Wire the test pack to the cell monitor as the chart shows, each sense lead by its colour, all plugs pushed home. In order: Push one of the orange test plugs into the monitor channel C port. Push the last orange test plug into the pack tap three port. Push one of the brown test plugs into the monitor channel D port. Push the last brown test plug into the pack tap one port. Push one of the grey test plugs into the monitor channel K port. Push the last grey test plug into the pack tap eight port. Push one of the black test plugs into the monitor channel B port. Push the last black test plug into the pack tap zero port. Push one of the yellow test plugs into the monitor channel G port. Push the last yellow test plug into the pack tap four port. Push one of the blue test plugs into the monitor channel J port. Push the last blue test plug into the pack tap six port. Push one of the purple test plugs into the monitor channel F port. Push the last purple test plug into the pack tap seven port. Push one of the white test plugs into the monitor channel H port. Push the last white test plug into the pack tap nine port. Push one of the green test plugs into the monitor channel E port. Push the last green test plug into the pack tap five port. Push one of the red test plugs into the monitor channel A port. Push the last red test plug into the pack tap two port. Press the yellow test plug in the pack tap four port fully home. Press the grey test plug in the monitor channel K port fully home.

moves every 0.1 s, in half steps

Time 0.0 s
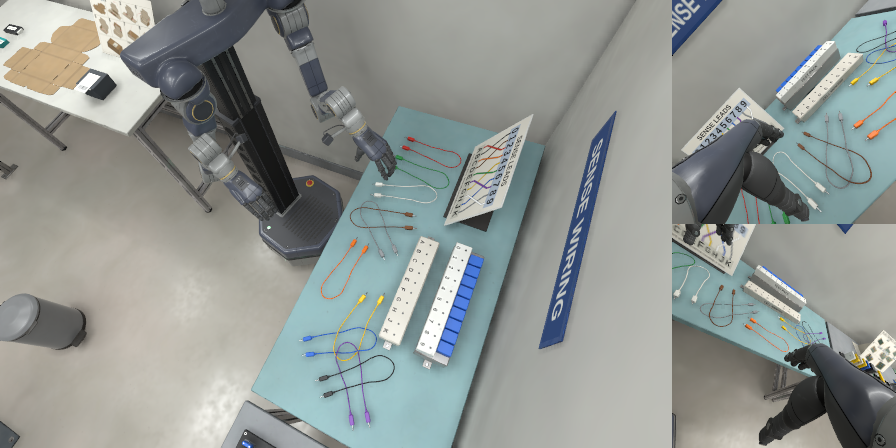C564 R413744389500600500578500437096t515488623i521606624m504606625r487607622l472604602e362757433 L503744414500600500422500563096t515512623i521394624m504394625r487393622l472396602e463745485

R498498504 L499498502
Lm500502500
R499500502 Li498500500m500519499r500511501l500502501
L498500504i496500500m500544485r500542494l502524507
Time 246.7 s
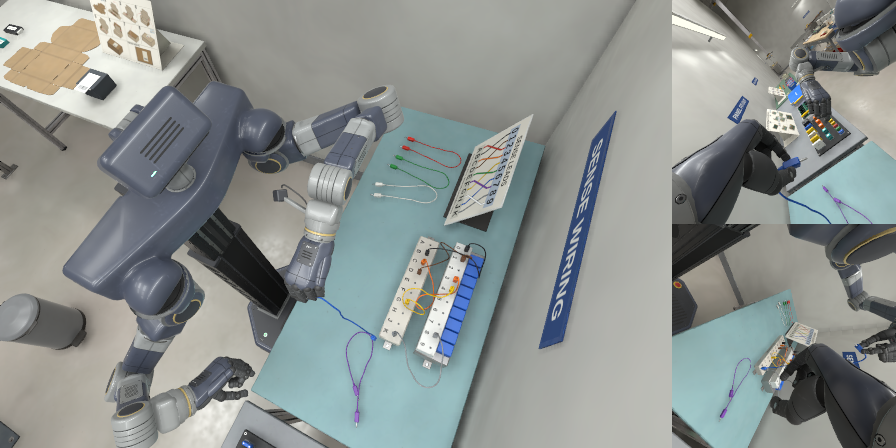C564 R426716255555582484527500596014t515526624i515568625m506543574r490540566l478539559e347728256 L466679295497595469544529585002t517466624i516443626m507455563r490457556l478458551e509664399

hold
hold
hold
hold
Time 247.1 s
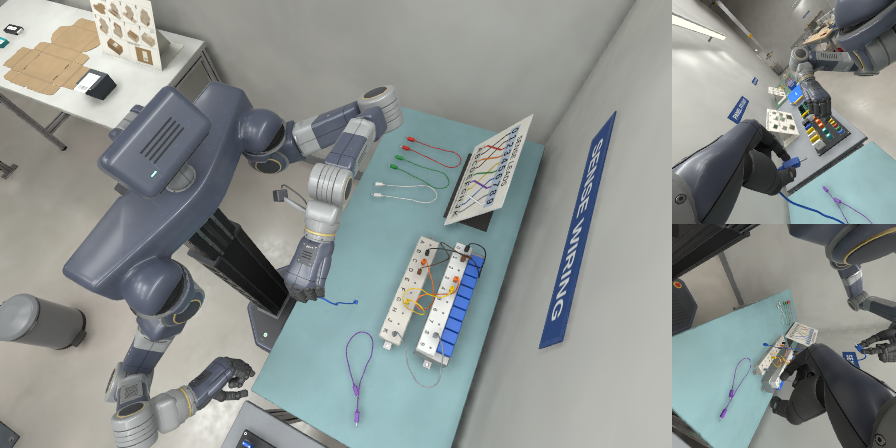C564 R426716255555582484527500596014t515526624i515568625m506543574r490540566l478539559e347728256 L466679295498595469544529585002t517466624i516443626m507455563r490457556l478458551e509664399

hold
hold
hold
hold
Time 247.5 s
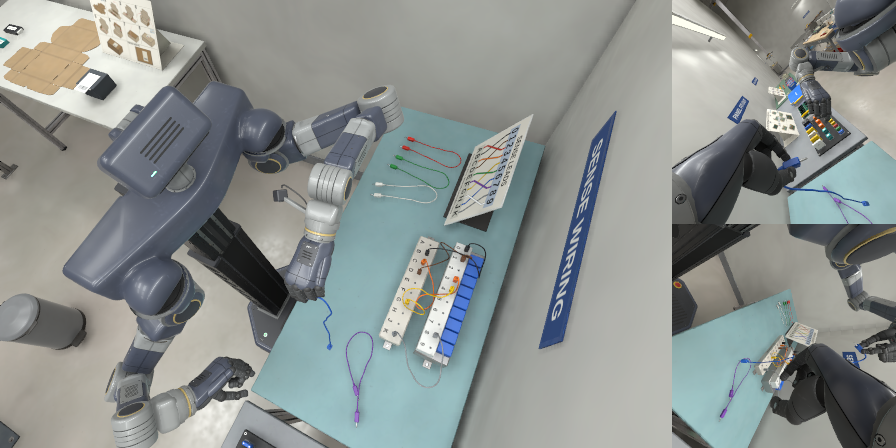C564 R426716255555582484527500596014t515526624i515568625m506543574r490540566l478539559e347728256 L466679295497595469544529585002t517466624i516443626m507455563r490457556l478458551e509664399

hold
hold
hold
hold
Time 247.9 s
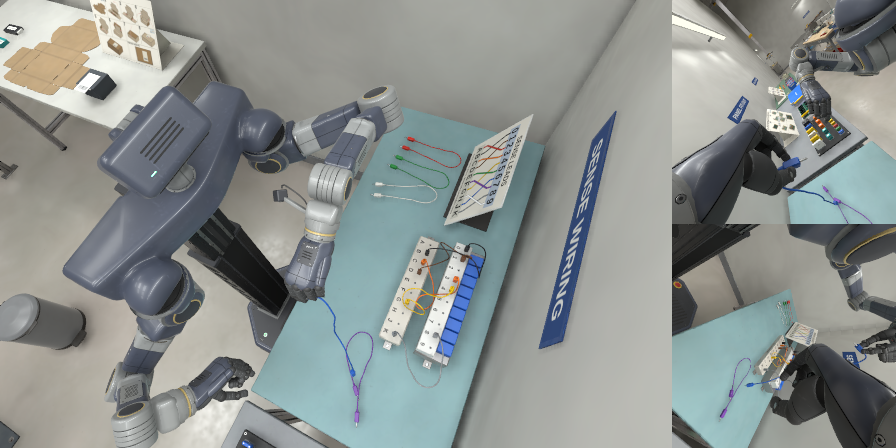C564 R426716255555582484527500596014t515526624i515568625m506543574r490540566l478539559e347728256 L466679295497595469544529585002t517466624i516443626m507455563r490457556l478458551e509664399

hold
hold
hold
hold
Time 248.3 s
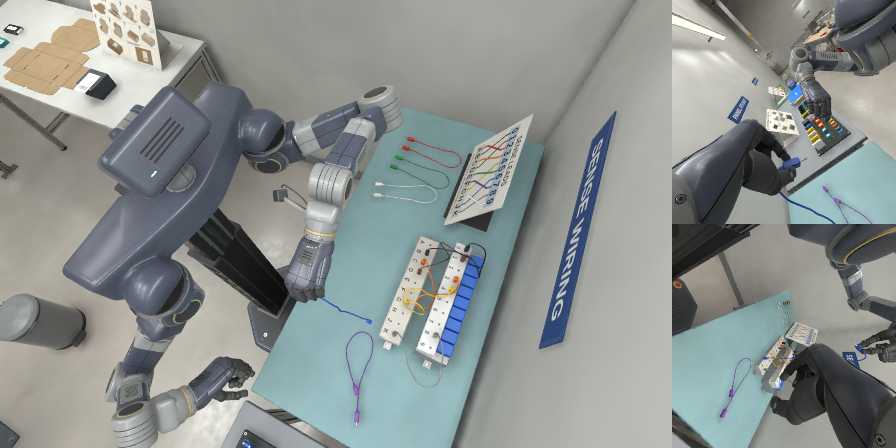C564 R426716255555582484527500596014t515526624i515568625m506543574r490540566l478539559e347728256 L466679295497595469544529585002t517466624i516443626m507455563r490457556l478458551e509664399

hold
hold
hold
hold
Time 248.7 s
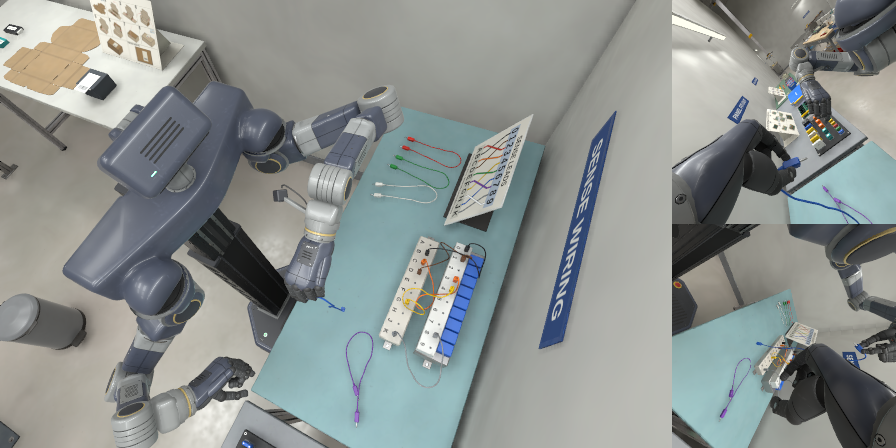C564 R426716255555582484527500596014t515526624i515568625m506543574r490540566l478539559e347728256 L466679295497595469544529585002t517466624i516443626m507455563r490457556l478458551e509664399

hold
hold
hold
hold
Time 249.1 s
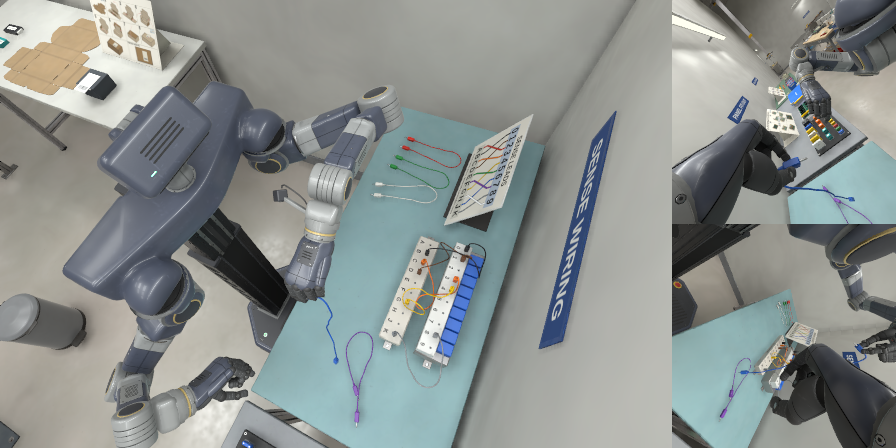C564 R426716255555582484527500596014t515526624i515568625m506543574r490540566l478539559e347728256 L466679295497595469544529585002t517466624i516443626m507455563r490457556l478458551e509664399

hold
hold
hold
hold
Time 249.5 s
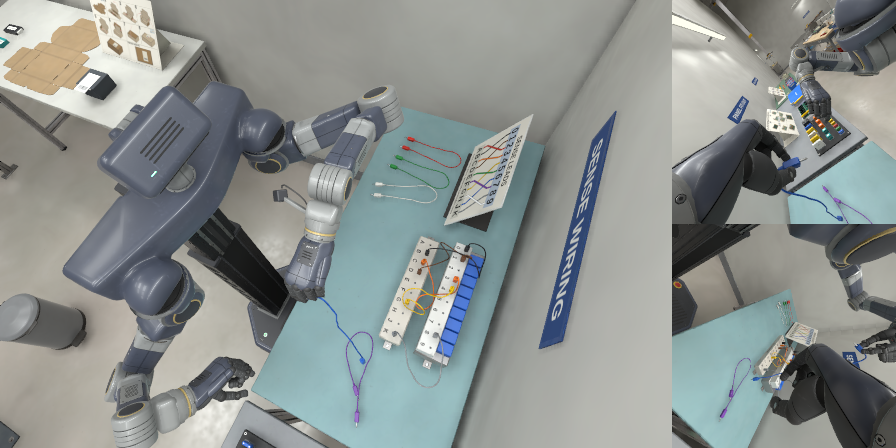C564 R426716255555582484527500596014t515526624i515568625m506543574r490540566l478539559e347728256 L466679295498595469544529585002t517466624i516443626m507455563r490457556l478458551e509664399

hold
hold
hold
hold
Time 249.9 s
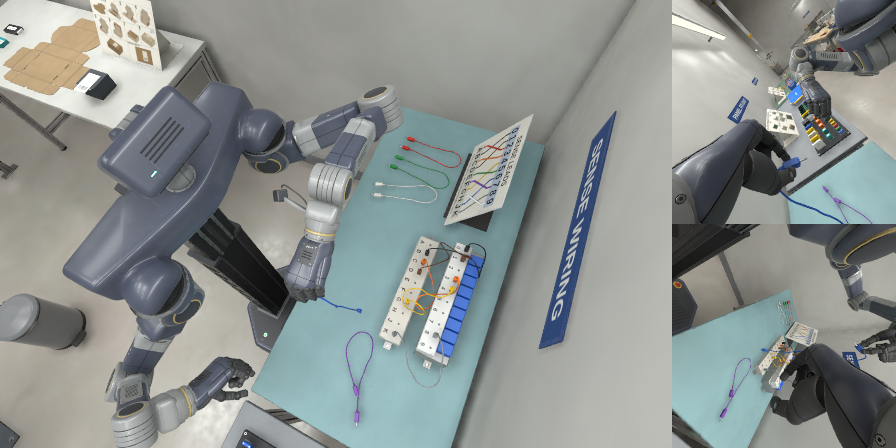C564 R426716255555582484527500596014t515526624i515568625m506543574r490540566l478539559e347728256 L466679295497595469544529585002t517466624i516443626m507455563r490457556l478458551e509664399

hold
hold
hold
hold
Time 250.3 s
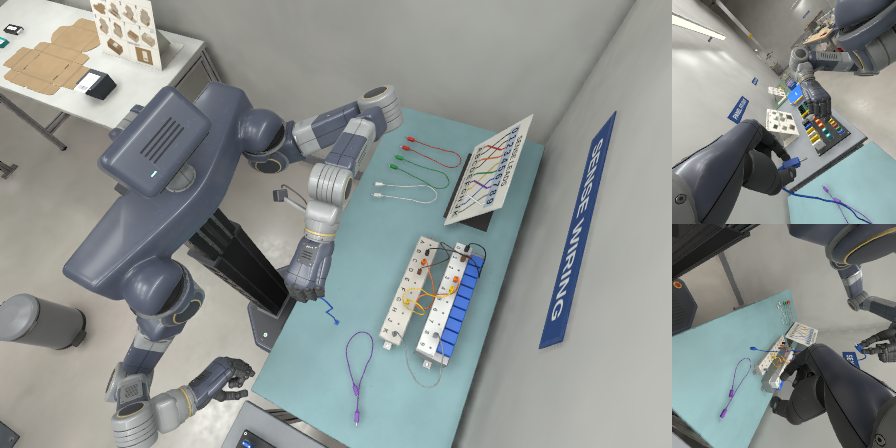C564 R426716255555582484527500596014t515526624i515568625m506543574r490540566l478539559e347728256 L466679295497595469544529585002t517466624i516443626m507455563r490457556l478458551e509664399

hold
hold
hold
hold
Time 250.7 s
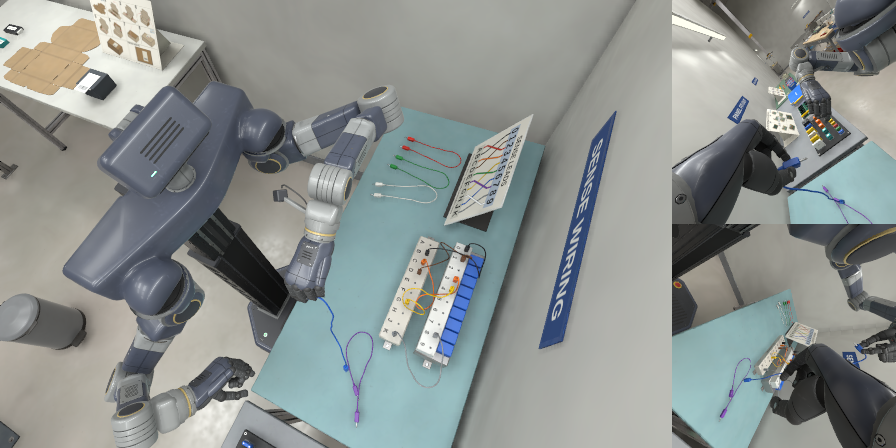C564 R426716255555582484527500596014t515526624i515568625m506543574r490540566l478539559e347728256 L466679295497595469544529585002t517466624i516443626m507455563r490457556l478458551e509664399

hold
hold
hold
hold
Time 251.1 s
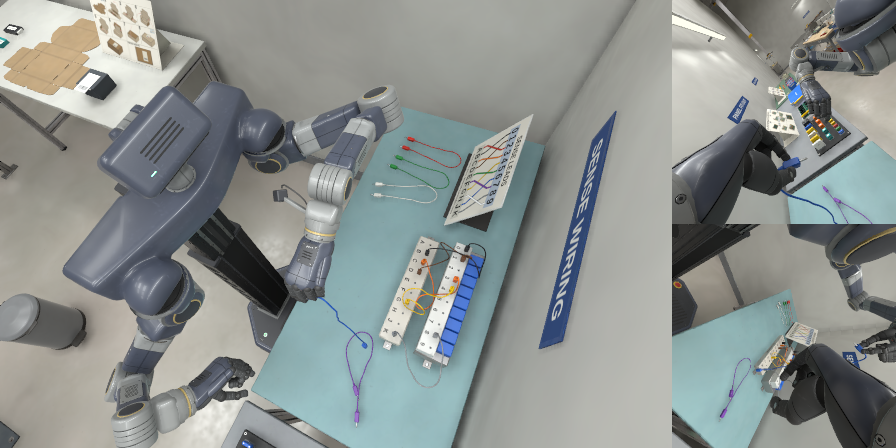C564 R426716255555582484527500596014t515526624i515568625m506543574r490540566l478539559e347728256 L466679295497595469544529585002t517466624i516443626m507455563r490457556l478458551e509664399

hold
L492506546497500492500
L486516592491498485500e491530585
L483524610490496483500t501487496i502513496e486544598
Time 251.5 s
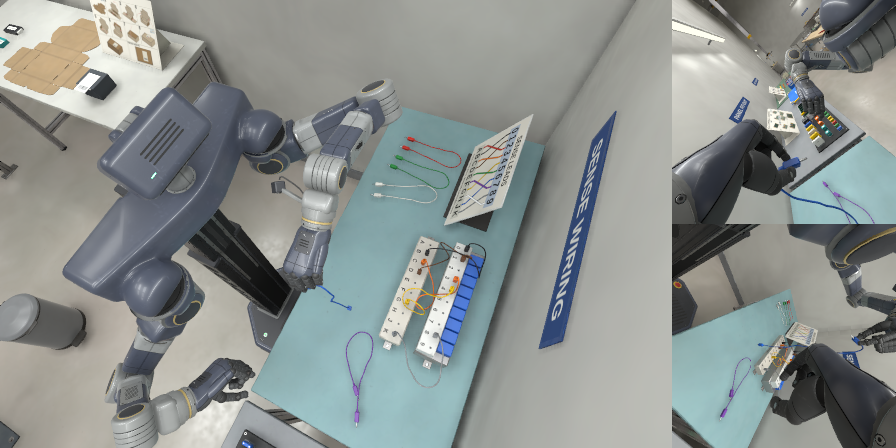C564 R426716255555582485527500596014t515526624i515568625m506543574r490540566l478539559e347728256 L465680304503594466545529585002t517466624i516443626m507455563r490457556l478458551e508666409

L482532607492498484500t501485495i502515494
L486550592495500485500t502483494i503518493
L489568573501504487500t502481493i504520492
L492584546508510490500t502478492i504521491
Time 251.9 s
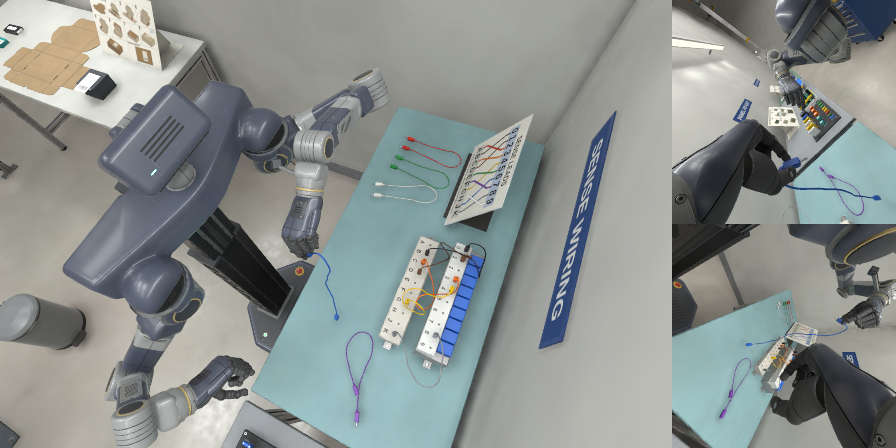C564 R426716256555582484527500596014t515526624i515568625m506543574r490540566l478539559e347728256 L463691324514592462548527583001t517465624i519443626m507455562r490457556l478458551e503678429

L496596524510514496500t502478491i502523490
L505602509510516497500i500523489e493572512
L513600501503514497500t504478491i504522490e486574507
L525596493495508491500e477576514
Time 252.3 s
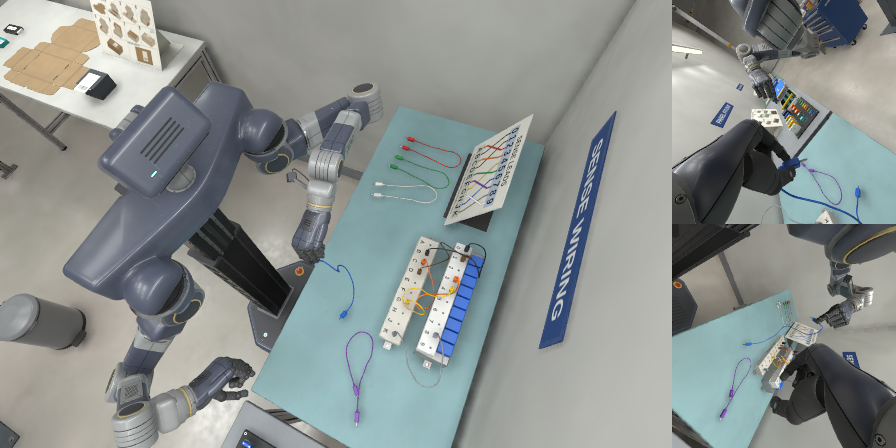C564 R426716255555582484527500596014t515526624i515568625m506543574r490540566l478539559e347728256 L464710326512593466557521580001t516465624i516443626m507455562r490457556l478458551e500693432

L533590488486500486500e464584520
L541578484482494480500e456588523
L547566480479488476500e450578521
L550556477479484472500
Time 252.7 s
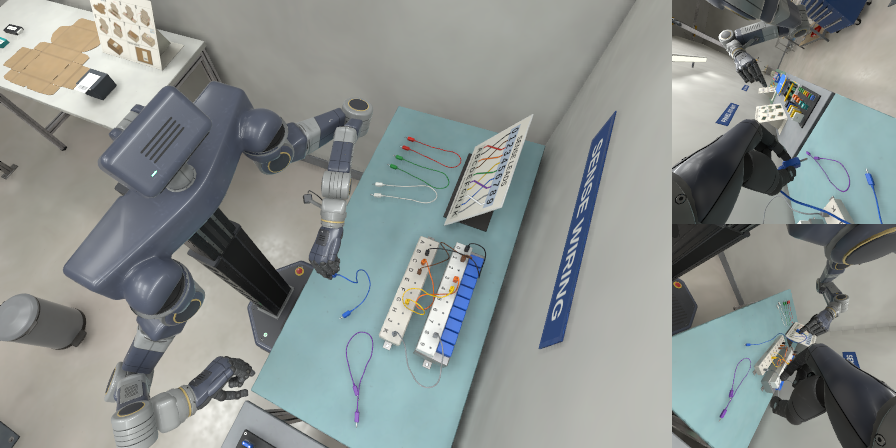C564 R426716256555582484527500596014t515526624i515568625m506543574r490540566l478539559e347728256 L474730322525586455558524578001t517465624i517443626m507455562r490457556l478458551e491711437

L551552476482482471500
L554552473486480471500
L560556470488480471500
L565560468492484473500
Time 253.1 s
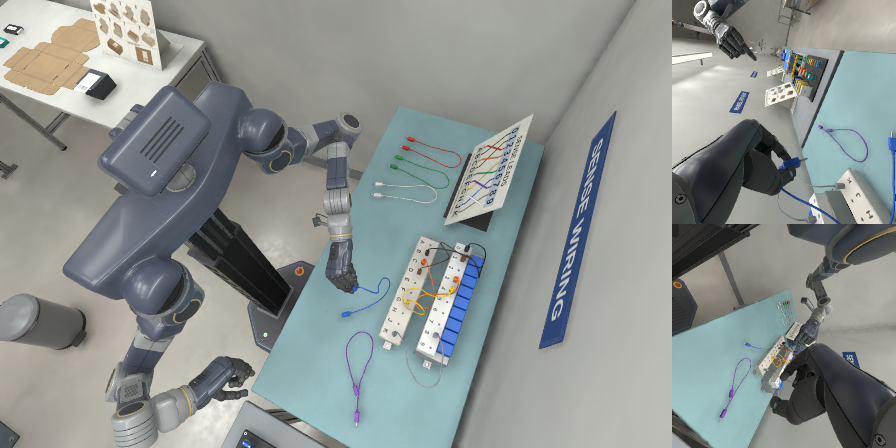C564 R426716255555582484527500596014t515526624i515568625m506543574r490540566l478539559e347728256 L487742315549572451552521583001t517465624i517443626m507455562r490457556l478458551e481726436

L568562465495486474500e474554468
L570564466496488477500e483542467
L569566468496492479500e478544465
L565572468498492480500e458558459
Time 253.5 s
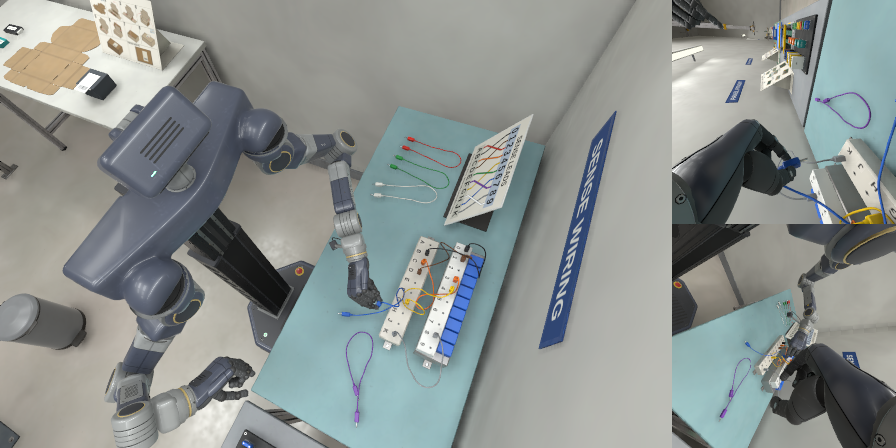C564 R426716255555582484527500596014t515526624i515568625m506543574r490540566l478539559e347728256 L501754308563562454548516586001t517465624i517443626m507455562r490457556l478458551e476737429

L559578472498492480500e444564451
L546586478498492480500e435558454
L534590486499492482500e437548459
L520576493500494489500e456530471
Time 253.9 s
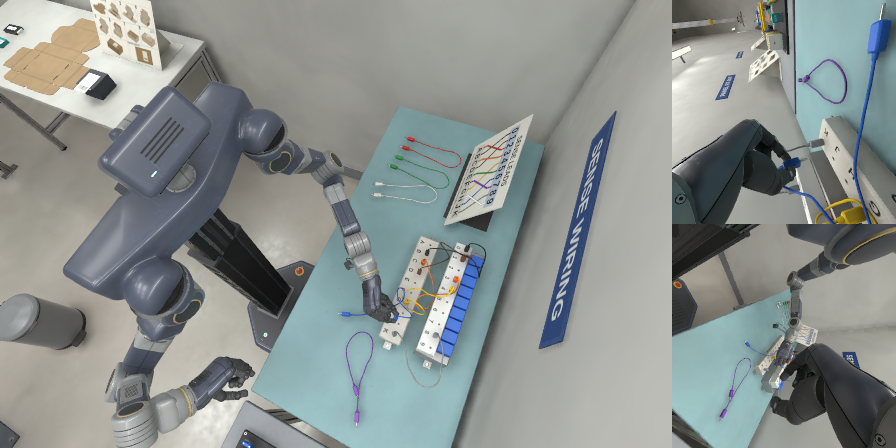C564 R426716255555582484527500596014t515526624i515568625m506543574r490540566l478539559e347728256 L512772301574551456545510589001t517465624i517443626m507455562r490457556l478458551e463749419

L511552500500496496500e480514485
L505526504t502482494i503520492e493504495
Lt501489496i501513495e499500497
Lt501491497i500511496
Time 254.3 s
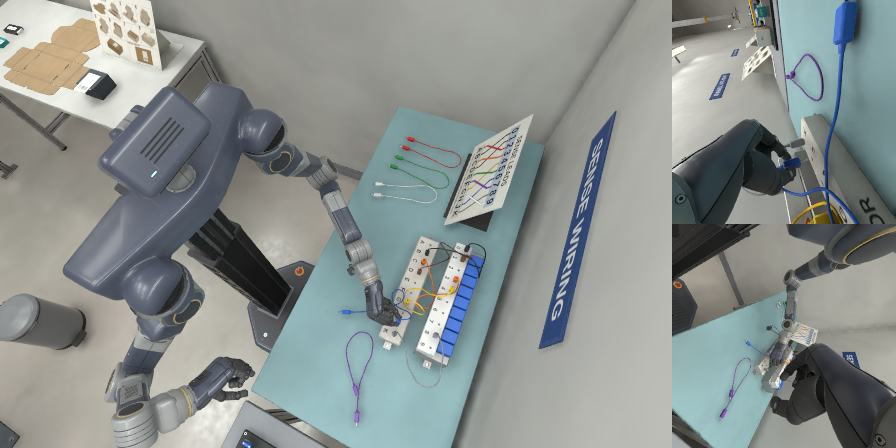C564 R426716255555582484527500596014t515526624i515568625m506543574r490540566l478539559e347728256 L515782301577548458544508590001t517465624i517443626m507455562r490457556l478458551e460751417

hold
hold
Li502510496
L500500500
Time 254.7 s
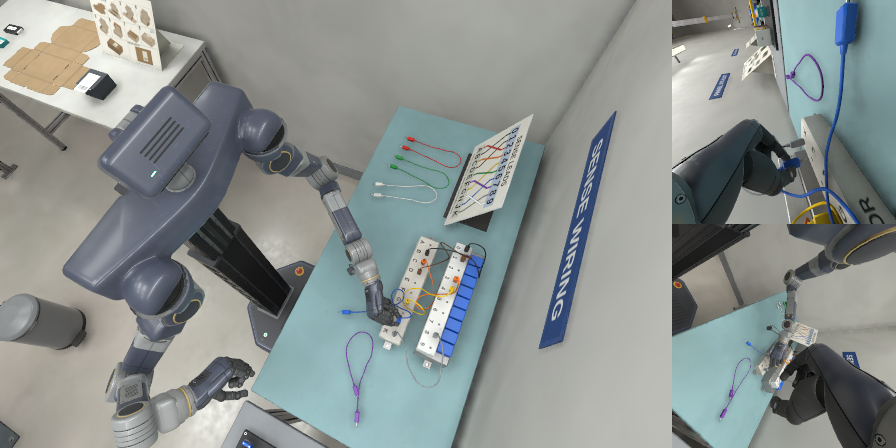C564 R426716255555582484527500596014t515526624i515568625m506543574r490540566l478539559e347728256 L515782301577549458544508590002t517466624i516443626m507455562r490457556l478458551e460751417

hold
hold
hold
hold
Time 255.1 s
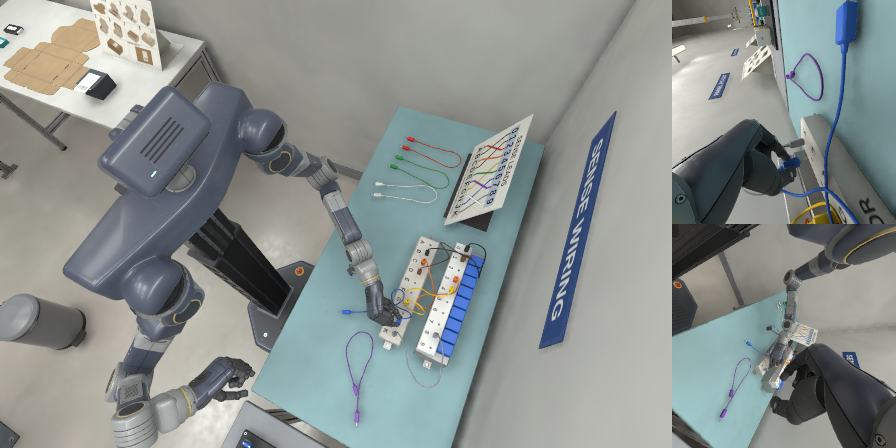C564 R426716255555582484527500596014t515526624i515568625m506543574r490540566l478539559e347728256 L515782301577549458544508590002t517466624i516443625m507455562r490457556l478458551e460751417

L498500499504500495500
L498502499510500491500e473516480
L496502498513500490500
L497502501512500492500e467516476
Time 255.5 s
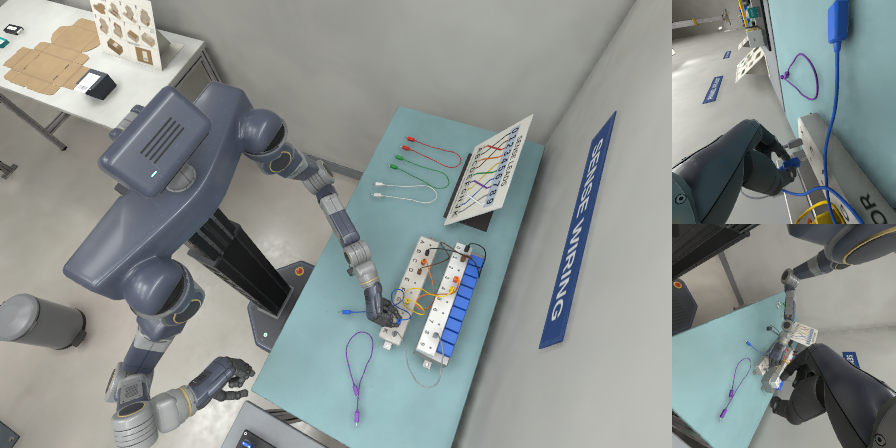C564 R426716255555582484527500596014t515526624i515568625m506543574r490540566l478539559e347728256 L515782300579547461544501590002t517466624i516443625m507455562r490457556l478458551e456753414

L497502501507500494500
L499502502e485506489
L498506504e490504494
L498508504e493504495
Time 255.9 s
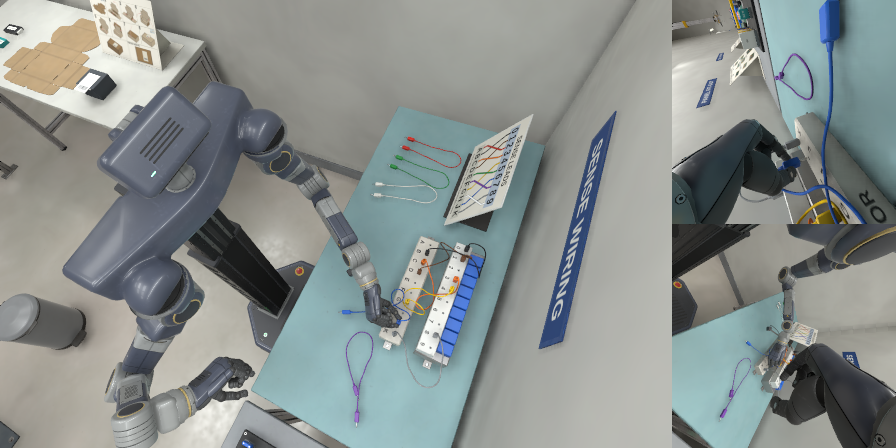C564 R426716255555582484527500596014t515526624i515568625m506543574r490540566l478539559e347728256 L515783300580546462544497590002t517466624i516443625m507455562r490457556l478458551e452755411

L499508502e499502497
L501508503e503500499
hold
Lt502489497i502512496
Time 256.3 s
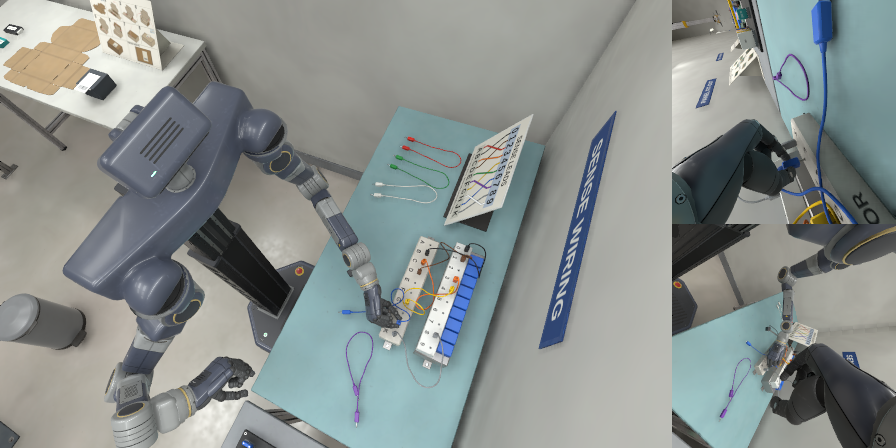C564 R426716255555582484527500596014t515526624i515568625m506543574r490540566l478539559e347728256 L515785300580546462544497590002t516466624i516443625m507455562r490457556l478458551e452755411

Lt502487496i502514495
Lt502484495i502517494
L498504504t503479492i504522491
L501510507t505469485i507532483m500500501
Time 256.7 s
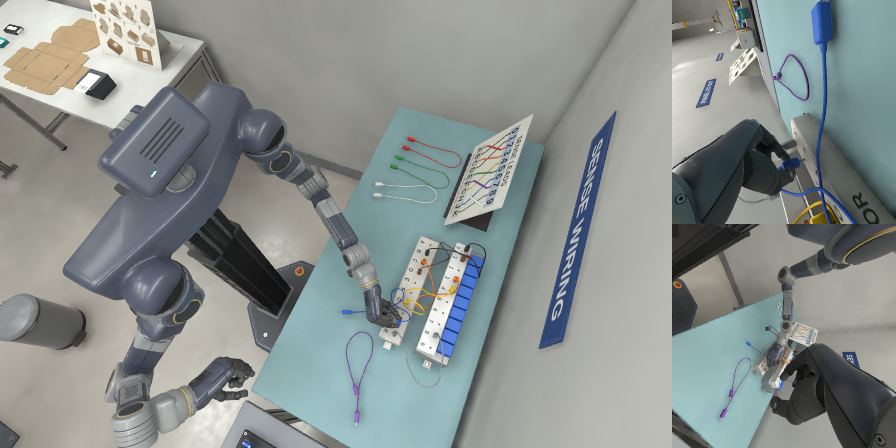C564 R426716255555582484527500596014t515526624i515568625m506543574r490540566l478539559e347728256 L515785300580546462544497590001t516465624i516443626m507455562r490457556l478458551e452755411

L504520510t505464482i508536479
L507532514502500501500t505464482
L507538514t505465482i508537478
L507534514m500500499
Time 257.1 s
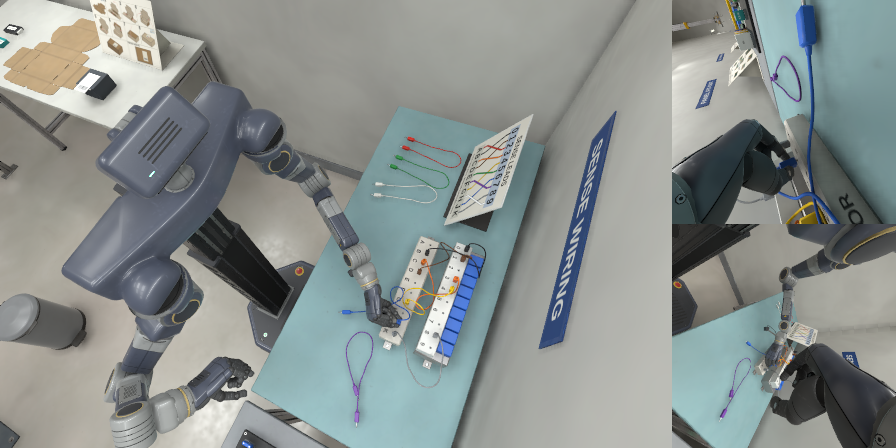C564 R425716255555582484527500596014t515526624i515568625m506543574r490540566l478539559e347728256 L515789301580546462544498590000t515463623i516442626m507455563r490457556l478458551e454754413

hold
hold
Lt508468483
hold
hold
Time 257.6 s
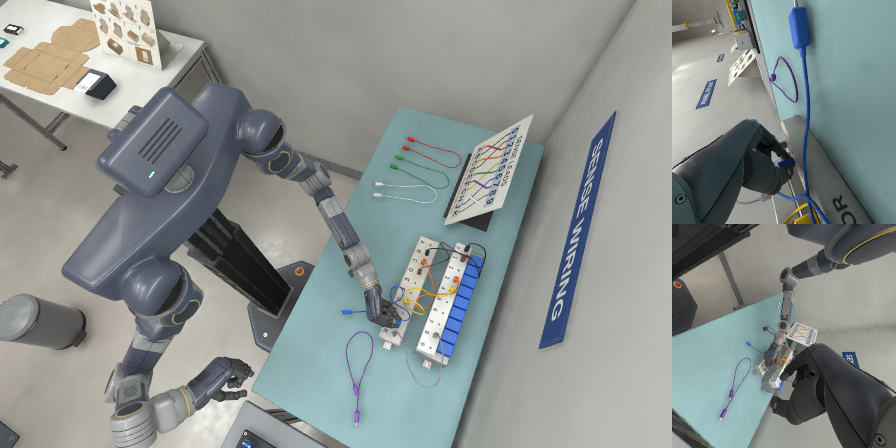C564 R425716255555582484527500596014t515526624i515568625m506543574r490540566l478539559e347728256 L515789301580545461544498590000t514462623i516441626m507455562r490457556l478458551e455754413

L502508505502500501500t504483494i504522492
L500500500500500500500t499500500i500501500
L500498500t499501500i499499500
Lt500502499i499497499
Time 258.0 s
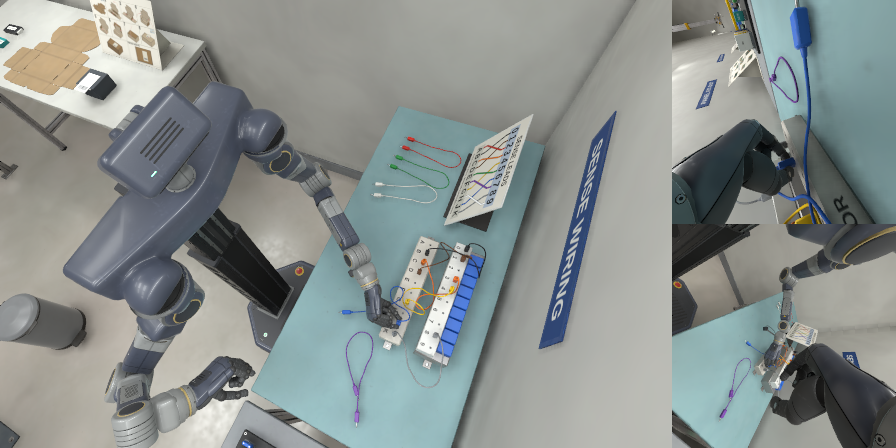C564 R426716256555582484527500596014t515526624i515568625m506543574r490540566l478539559e347728256 L515789301580545461544498590002t514464623i515439627m507455562r490457556l478458551e454754413

Lt500503499i499497499
Lt500506500i499495499m500500502r500501502l500501501
Lt501505501i500497499m500501507r501503503l500500503
Li500499500m500501505r500502506l500501503
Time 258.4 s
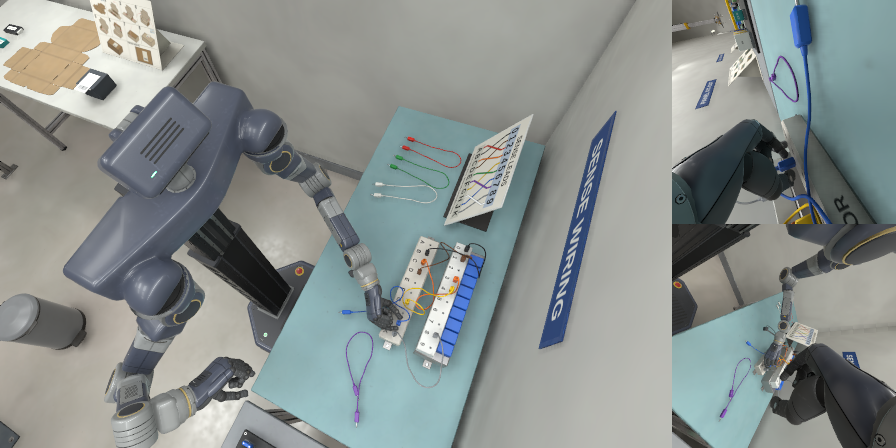C564 R426716255555582484527500596014t515526624i515568625m506543574r490540566l478539559e347728256 L515789301580545461544498590009t515470623i515434625m507456567r490459558l478459553e454754413

L497500503t501501501i500501500m500501507r500501504l501502506
Lm500500505
L497498501m499500505r500500502l500500503
Li500501500r500500502l500500502
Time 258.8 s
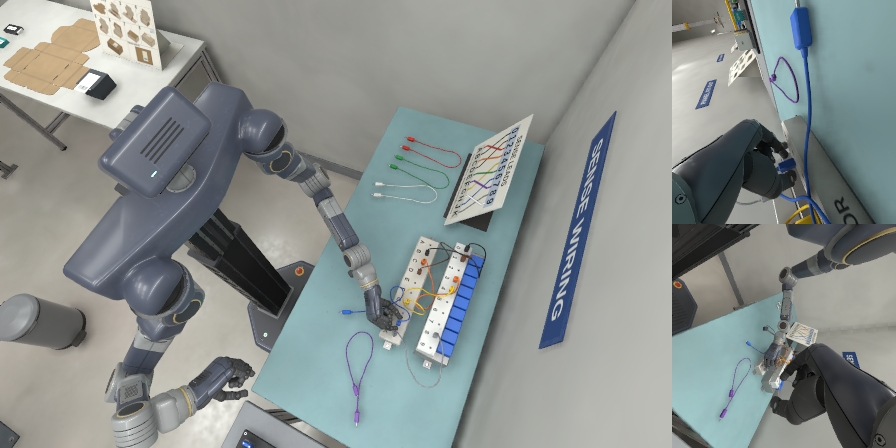C564 R426716255555582484527500596014t515526624i515568625m506543574r490540566l478539559e347728256 L515789301580545461544498590009t515470624i515435625m506457573r490460563l478460558e453754413

Lr500500502
Lr500500502
L496490505t500504500i500498500r500500502l501500501
L488472508
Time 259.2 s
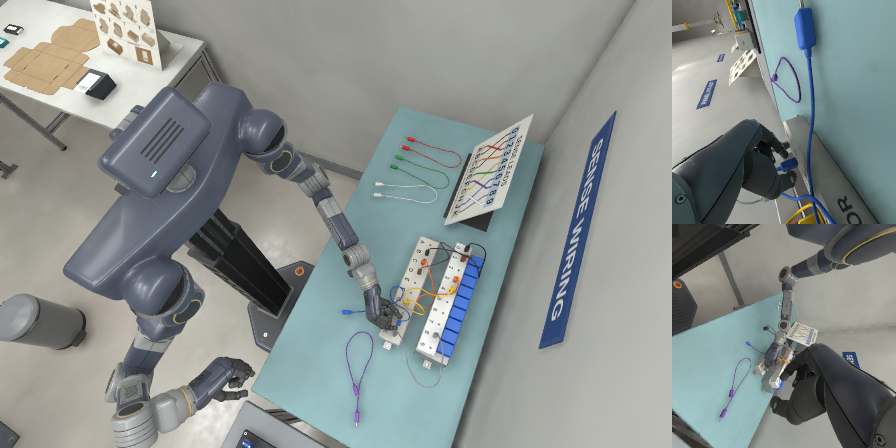C564 R426716255555582484527500596014t515526624i515568625m506543574r490540566l478539559e347728256 L514787301580545461544498590012t515472624i515434626m506457574r490460565l479461560e453754413

L478450511r500500501
L470430516500500504500e472502510
L469428518503502514500e487500505
L477444514505502526500e494504489
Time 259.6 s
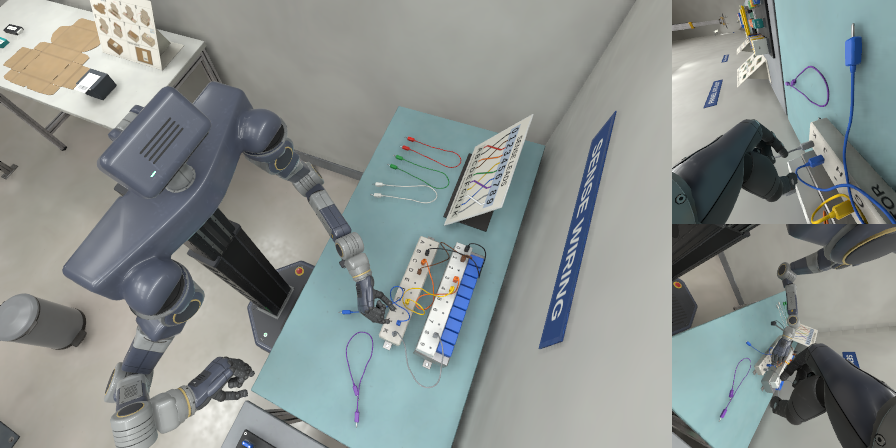C564 R425716255555582484527500596014t515526624i515568625m506543574r490540566l478539559e347728256 L508774304577551461545500589014t515474624i515433626m506457574r490460566l479461560e448755414

L483458510505502535500e499508471
L484466508506502537500e507506466
L484472508509502536500e530500475
L484476508509500536500e553492492
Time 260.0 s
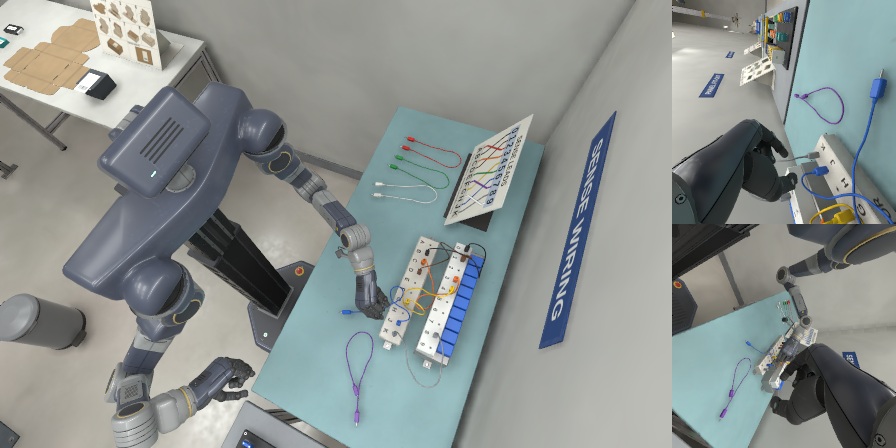C564 R426716255555582484527500596014t515526624i515568625m506543574r490540566l478539559e347728256 L504768306559572464546507589014t515474624i515433626m506457574r490460566l479461560e450756409

L485480509509498536500
L488486508509498536500
L489490506510498534500
L489494506510498534500
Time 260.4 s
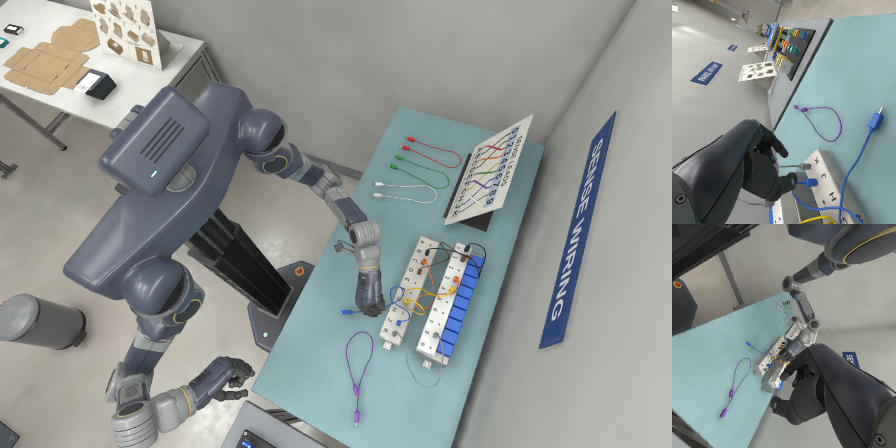C564 R426716255555582484527500596014t515526624i515568625m506543574r490540566l478539559e347728256 L501766307538588471542511590014t515474624i515433626m506457574r490460566l479461560e463752408

L489498506512496535500
L489502506512496535500
L489504506512494535500
L489508506512494535500
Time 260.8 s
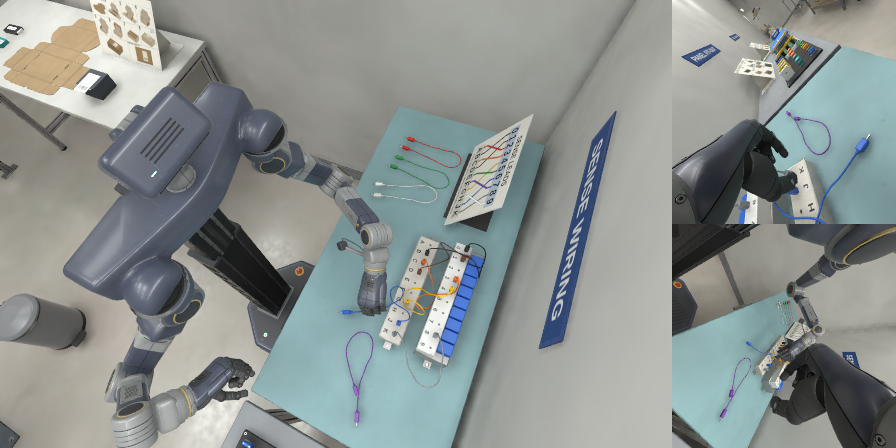C564 R426716255555582484527500596014t515526624i515568625m506543574r490540566l478539559e347728256 L498767309513597481535513593014t515474624i515433626m506457574r490460566l479461560e472749406

L490512504512494533500
L490514504512494533500
L490516504512492533500
L490518504512492533500
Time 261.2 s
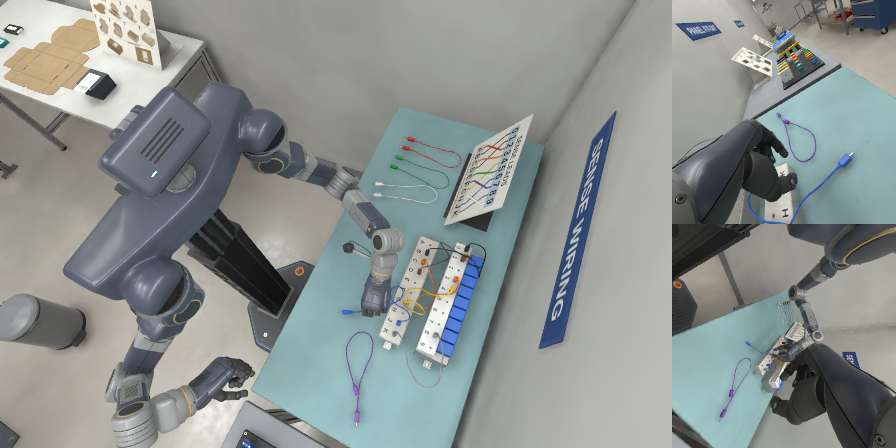C564 R426716255555582484527500596014t515526624i515568625m506543574r490540566l478539559e347728256 L494770309489599491527512596014t515474624i515433626m506457574r490460566l479461560e477746404

L490520504512492533500
L489522506512490533500
L491524507512490533500
L490526504512490533500
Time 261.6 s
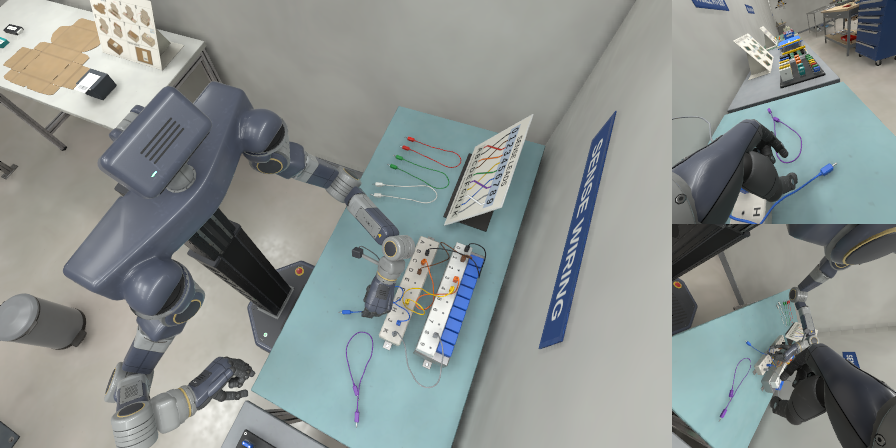C564 R426716255555582484527500596014t515526624i515568625m506543574r490540566l478539559e347728256 L492775310465594499517507598014t515474624i515433626m506457574r490460566l479461560e479746401

L490528504512490533500
L490532504510490532500
L490536504510490532500
L489540506509490532500
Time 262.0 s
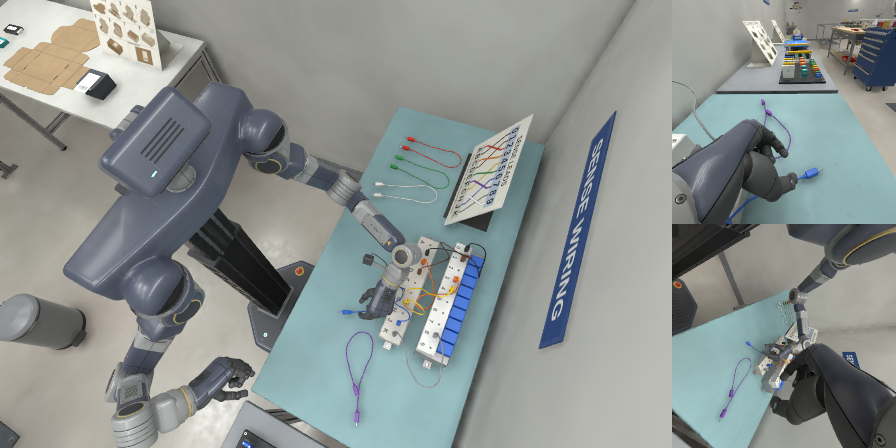C564 R426716255555582484527500596014t515526624i515568625m506543574r490540566l478539559e347728256 L489782311442582504509502600014t515474624i515433626m506457574r490460566l479461560e479746398

L487542505507492525500
L485546505
L488536504
L492518503
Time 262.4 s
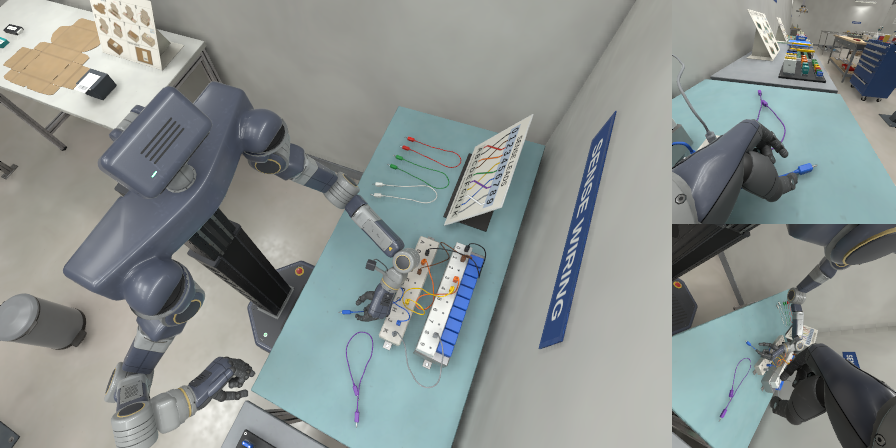C564 R426716255555582484527500596014t515526624i515568625m506543574r490540566l478539559e347728256 L486791312436577504506500600014t515474624i515433626m506457574r490460566l479461560e477747397

hold
hold
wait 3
L501498503
hold
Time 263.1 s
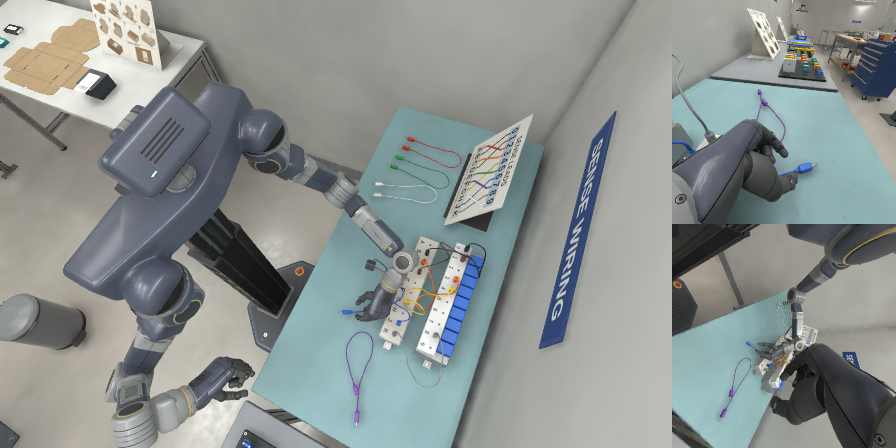C564 R426716255555582484527500596014t515526624i515568625m506543574r490540566l478539559e347728256 L486791312436577504506500600014t515474624i515433626m506457574r490460566l479461560e477747397

hold
hold
L486502503
L472506504500498500500
L465512505
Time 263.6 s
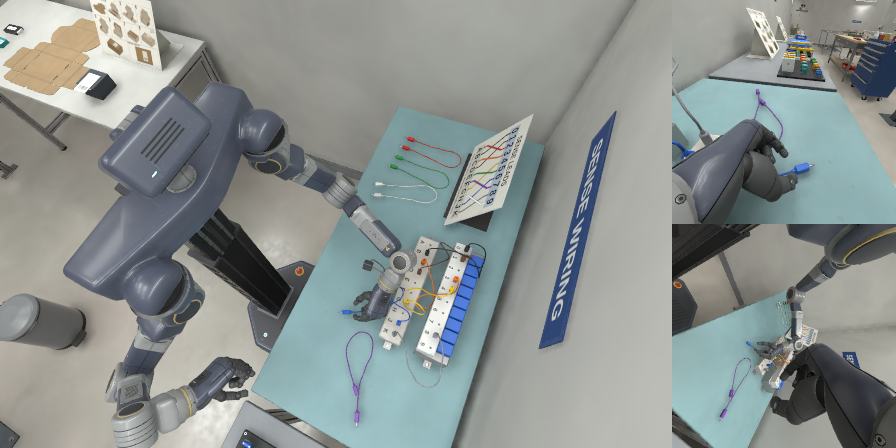C564 R426716255555582484527500596014t515526624i515568625m506543574r490540566l478539559e347728256 L484791312436577504506500600014t515474624i515433626m506457574r490460566l479461560e475749398

L465518505500498500500
L474528505
L486536503
L495532502
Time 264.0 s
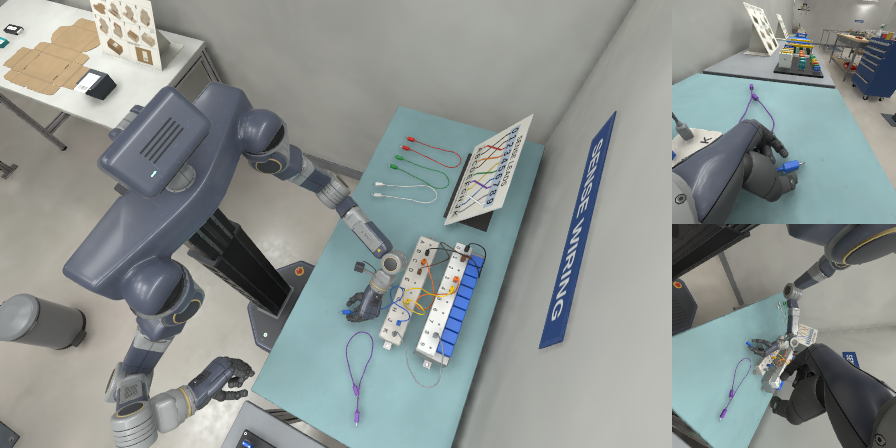C564 R425716255555582484527500596014t515526624i515568625m506543574r490540566l478539559e347728256 L478798312436577503504500600014t515474624i515433626m506457574r490460566l479461560e470751399

L499518502
L501508503498498499500
Li499499500
Lt498499500i499498500
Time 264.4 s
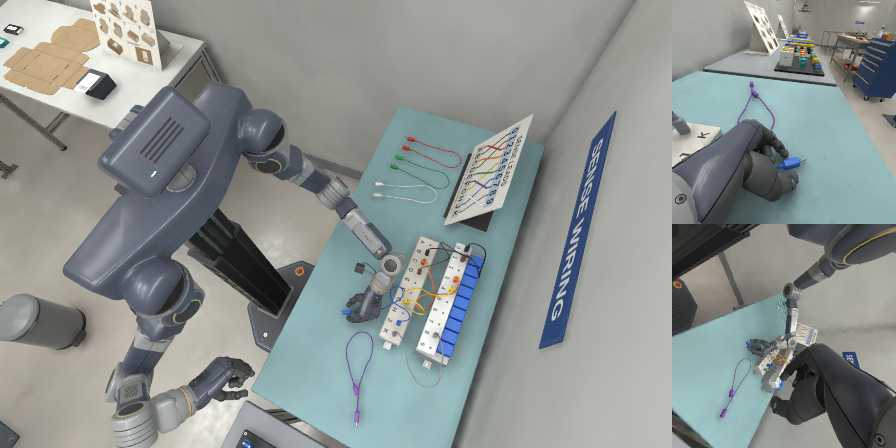C564 R426716255555582484527500596014t515526624i515568625m506543574r490540566l478539559e347728256 L478800312436577502504501600014t516474624i516434625m506457574r490460566l479461560e469751399

L499504502t498496500i499504500
hold
Lt499496500i500505500
Lt499496500i500506500
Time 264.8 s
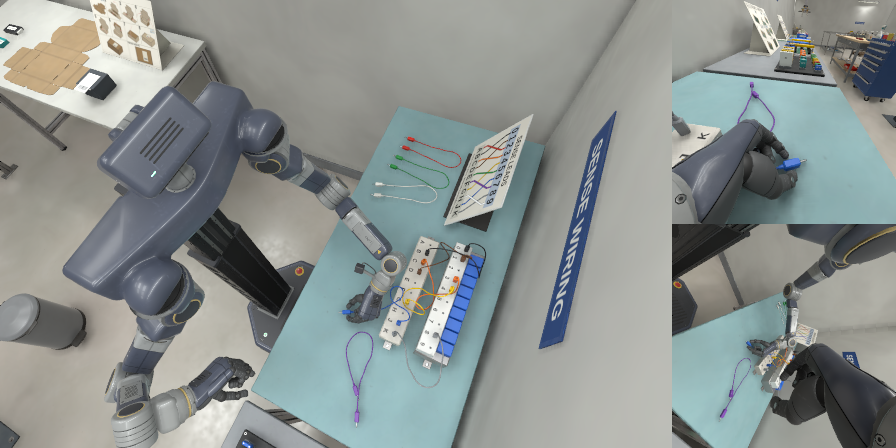C564 R426716255555582484527500596014t515526624i515568625m506543574r490540566l478539559e347728256 L478799312436577502504501600010t516471624i515436626m506457574r490460566l479461560e470751398

Lt499496500i500506500
Lt499496500i501507500
Lt499496500i501508499
Lt499496500i501508499
